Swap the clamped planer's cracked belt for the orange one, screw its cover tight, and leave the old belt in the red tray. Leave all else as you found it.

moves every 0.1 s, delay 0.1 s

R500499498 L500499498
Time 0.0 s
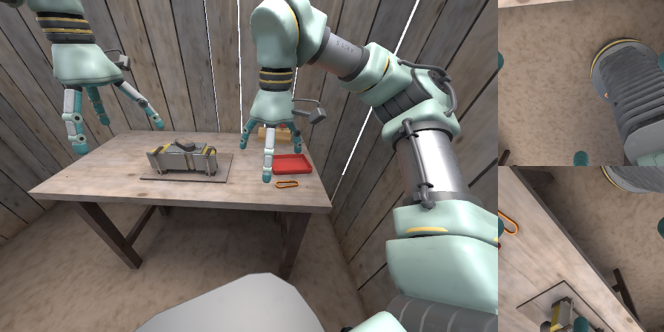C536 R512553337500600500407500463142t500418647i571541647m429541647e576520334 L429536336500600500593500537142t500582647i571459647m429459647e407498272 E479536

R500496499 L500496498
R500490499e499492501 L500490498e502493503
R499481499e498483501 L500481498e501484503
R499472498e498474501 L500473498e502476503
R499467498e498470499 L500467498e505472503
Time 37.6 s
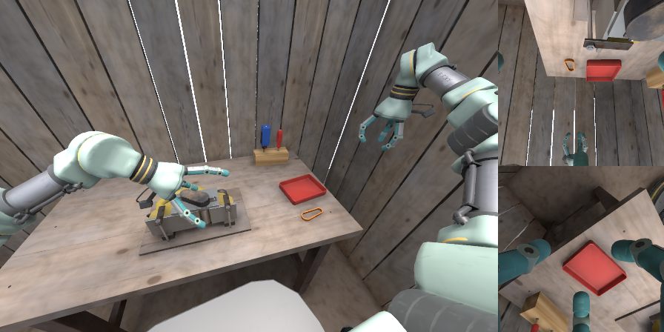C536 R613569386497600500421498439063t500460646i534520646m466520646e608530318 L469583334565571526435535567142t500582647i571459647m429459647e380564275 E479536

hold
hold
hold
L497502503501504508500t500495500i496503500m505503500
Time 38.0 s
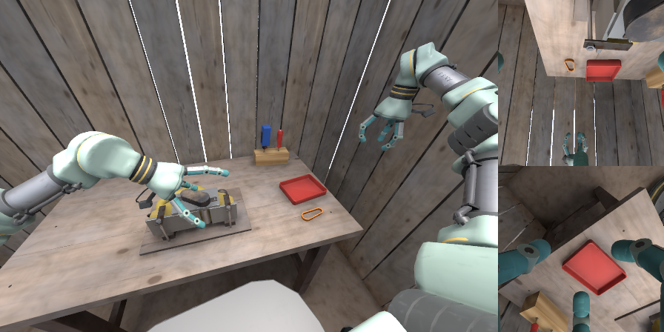C536 R613569386498600500421498439063t500460646i534520646m466520646e609530318 L469583334565571526435535567142t500582647i571459647m429459647e381564275 E479536

R499498498 L494505508503509516500t500488500i489506500m511506500
L492509514504516525500t500488500i490506500
L491512518503520530500t500491500i491505500m509505500
L490514520501524533500t500494500i491505500m509506500
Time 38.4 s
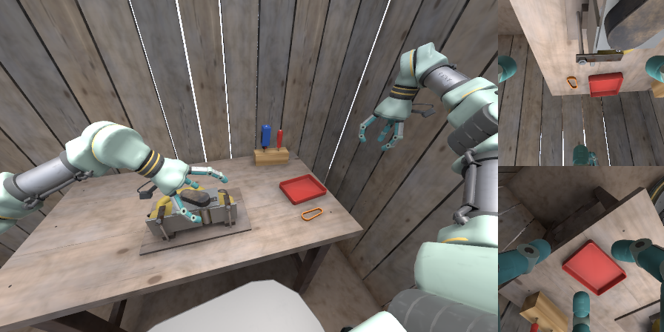C536 R613569386498600500421498439063t500460646i534520646m466520646e609530318 L467586337553582521438521576124t500570647i561465647m439465647e384558279 E479536

L488514521500525533500t500495500i490505500m509506500
L488514520498526532500t500495500i490505500m509505500
L488514519496526531500t500494500i490506500m509505500
L490512516495523527500t500493500i490506500m510505500
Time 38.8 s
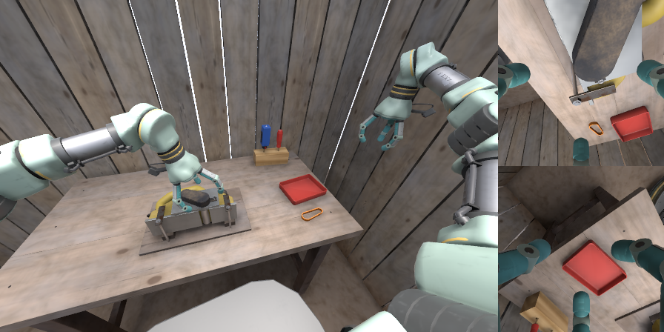C536 R613569386497600500421498439063t500460646i534520646m466520646e609530318 L463592344523597508459502591103t500563647i550471647m450471647e397542288 E479536

L492509513495519521500t500492500i490506500m510506500
L495505508497512513500t500491500i491506500m510506500
Lt500491500i496503500m504503500
Lt500492500i496502500m504503500
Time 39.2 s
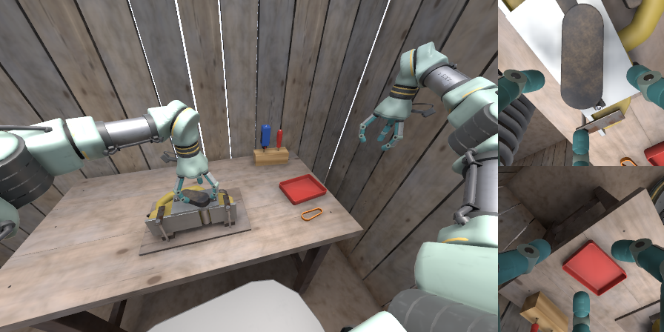C536 R613569386497600500421498439063t500460646i534520646m466520646e608530318 L459595348501600500479500598078t500553647i538478647m461478647e411534295 E479536

Lt500491500
Lt500497499i493504498m507504498
Lt500486497i480511494m520511494
Lt500496499i496502499m505502499
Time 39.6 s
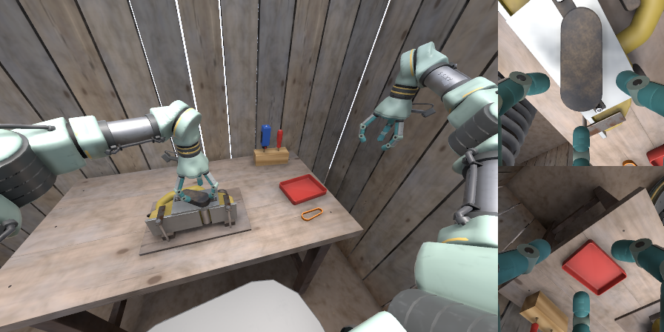C536 R613569386498600500421498439063t500460646i534520646m466520646e609530318 L459595349500600500480500598065t500544647i533481646m466481646e413533295 E479536

Lt500499501i506497502m495497502
Li511494503m489494503
hold
L500501498
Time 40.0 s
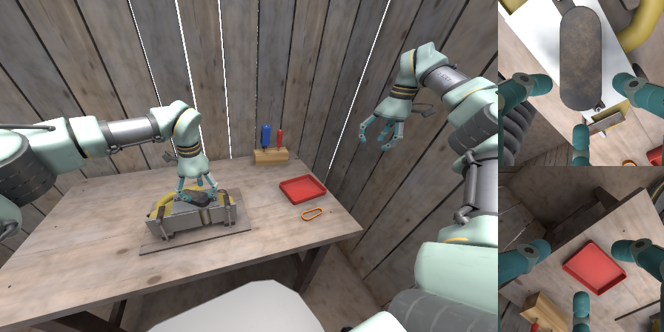C536 R613569386497600500421498439063t500460646i534520646m466520646e609530318 L459595349500600500480500598063t500541647i534480647m466481647e413533295 E479536

L501508498
L502514498499499500500
L501517499
L500516499
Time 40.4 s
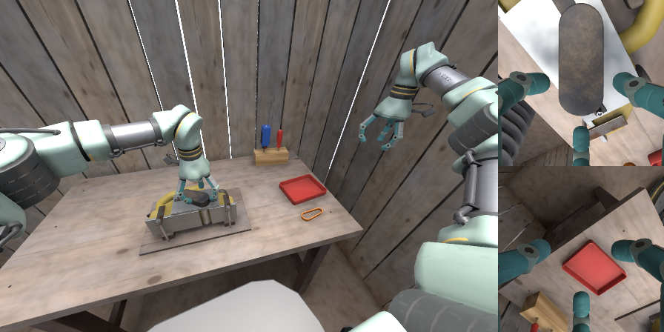C536 R613569386497600500421498439063t500460646i534520646m466520646e609530318 L460599349500600500479500598066t500541647i535480647m465480647e413535296 E479536

L499513498
L500510498
hold
hold
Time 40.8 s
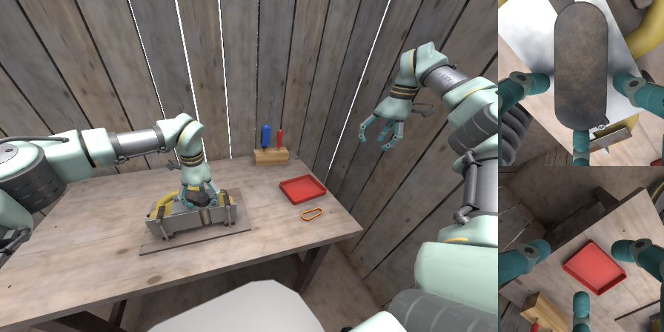C536 R613569386498600500421498439063t500460646i534520646m466520646e609530318 L460603349500600499479501598066t500541647i535480647m465480647e413538296 E479536

hold
Lt500493500i494503500m506503500
Lt500487500i490506500m511506500
Lt500491500i493504500m508504500
Lt500492497i490506497m510506497
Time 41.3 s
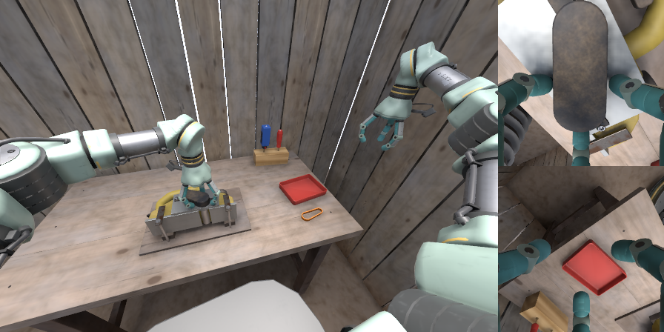C536 R613569386497600500421498439063t500460646i534520646m466520646e609530318 L460604349500600499479501598055t500535647i531482647m469482647e413538296 E479536

Lt500482493i477514490m521512490
Lt500472487i465521479m533519480
Lt500469485i463522476m535520477
Lm534519478
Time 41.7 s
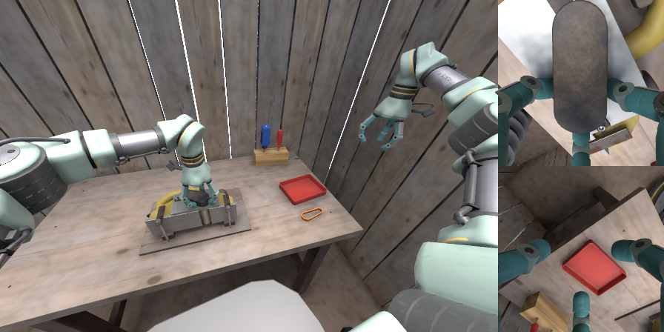C536 R613569386497600500421498439063t500460646i534520646m466520646e609530318 L460604349500600499479501598043t500530646i526484646m475486645e413538296 E479536

Li464522476
Lt500471486
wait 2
R481501494500498500500i500499500m500499500 L499496498500501501500
R463505490500497500500t500509498i490494498m511493497 L499494498
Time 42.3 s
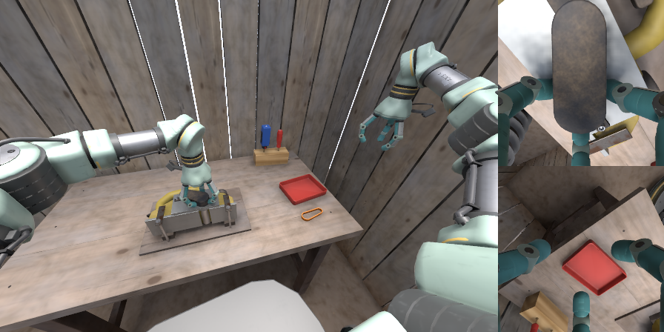C536 R613569386497600500421498439063t500460646i534520646m466520646e609530318 L460604349500600499479501598042t500529645i526484646m475486645e413538296 E479536

R446507486500495500500t500503500i498498500m502498500 L500490498500501501500
R440509484500495500500t500509498i489494497m511494497 L499486498i465523476
R436509483500494500500t500498501i503501501m497502501 L497478497
R435510483500494500500 L492472495
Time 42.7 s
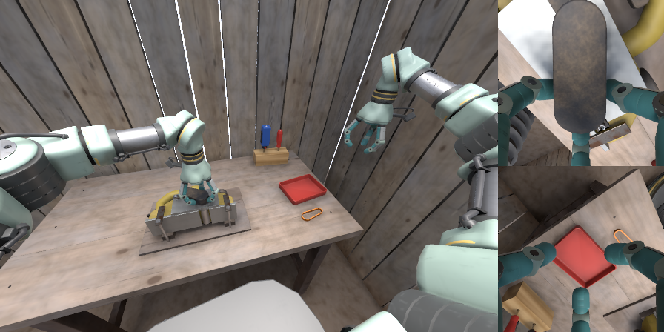C536 R596572382498600500425499434046t500467645i526515645m474515645e612533316 L460601349499600499480501598042t500529645i526484646m476486645e413537296 E479536

R435509483500494500500 L476472489
R435509484500494500500 L459476483
R435509484500494500500 L444484477
R434510484500494500500 L439490475
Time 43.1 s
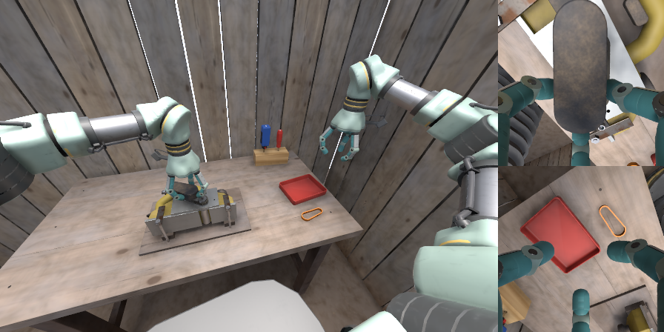C536 R573576377499600500430499429056t500464646i531518646m469518646e610536318 L451592345499600499480500598042t500529645i526485646m476486645e408531292 E479536

R435510484500494500500 L438494474
R436510484500494501500 L439497474
R436510484500494501500 L439498474
R436510484500494501500 L441499475
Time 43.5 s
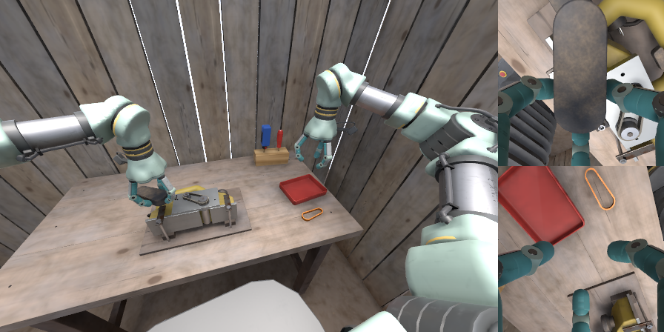C536 R552580372499600500435500424056t500464646i531518646m469518646e604537324 L431591337499600499480500598042t500529645i526485646m476486645e392529281 E479536

R435510484500494500500 L447498478
R435510484500494500500 L457499482
R435510484500494500500 L474499488
R436510484500494500500 L488499494
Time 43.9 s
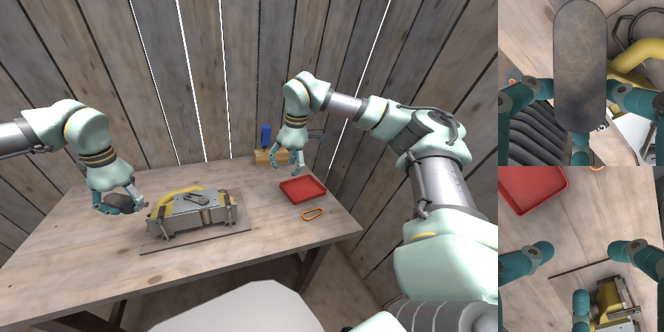C536 R530583367499600500440500420056t500464646i531518646m469518646e593538332 L414590330499600499480500598042t500529645i526485646m476486645e381529269 E479536

R436510484500494500500
R437510484500494501500 Li465524475m533519479
R436510484500494501500
R436510484500494501500
